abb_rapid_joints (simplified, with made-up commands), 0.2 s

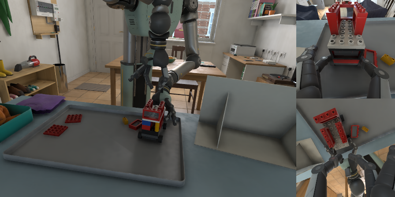R joints 104 49 -116 118 -71 3 -50, 444 -239 191, -4 3 -100, -88 -47 2, 14, tips 0 -18 145, 23 103 129, 0 14 147, -23 102 130. L joints 16 9 -76 88 19 -27 107, 452 -221 48, 62 -65 -44, -75 -66 -7, 58, tips 0 40 145, 23 -77 145, 0 -36 147, -23 -78 145. Torso joints 788. Base. Camera 984 -638 410, -76 52 -38, 54 84 6
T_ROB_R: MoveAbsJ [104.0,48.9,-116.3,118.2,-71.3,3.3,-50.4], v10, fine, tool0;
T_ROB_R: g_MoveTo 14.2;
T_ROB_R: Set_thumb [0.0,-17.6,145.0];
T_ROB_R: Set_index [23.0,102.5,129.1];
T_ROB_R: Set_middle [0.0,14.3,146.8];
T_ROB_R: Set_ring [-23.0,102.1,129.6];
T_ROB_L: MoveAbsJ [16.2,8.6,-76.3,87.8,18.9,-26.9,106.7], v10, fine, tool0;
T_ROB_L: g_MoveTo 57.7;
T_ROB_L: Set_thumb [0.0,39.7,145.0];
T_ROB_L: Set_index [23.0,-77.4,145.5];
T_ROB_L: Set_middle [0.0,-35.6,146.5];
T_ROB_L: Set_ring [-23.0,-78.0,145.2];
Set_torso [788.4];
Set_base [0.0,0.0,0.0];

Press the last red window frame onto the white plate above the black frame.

T_ROB_R: MoveAbsJ [103.9,54.3,-115.3,119.5,-70.7,5.2,-45.6], v150, fine, tool0;
T_ROB_R: g_MoveTo 35.4;
T_ROB_R: Set_thumb [0.0,-28.6,145.0];
T_ROB_R: Set_index [23.0,102.3,129.4];
T_ROB_R: Set_middle [0.0,27.3,146.8];
T_ROB_R: Set_ring [-23.0,102.4,129.3];
T_ROB_L: MoveAbsJ [16.2,8.6,-76.3,87.7,18.9,-26.9,106.7], v10, fine, tool0;
T_ROB_L: g_MoveTo 43.0;
T_ROB_L: Set_thumb [0.0,20.9,141.4];
T_ROB_L: Set_index [23.0,-78.1,144.9];
T_ROB_L: Set_middle [0.0,-7.2,138.8];
T_ROB_L: Set_ring [-23.0,-78.2,144.9];
Set_base [-0.2,0.1,0.0];
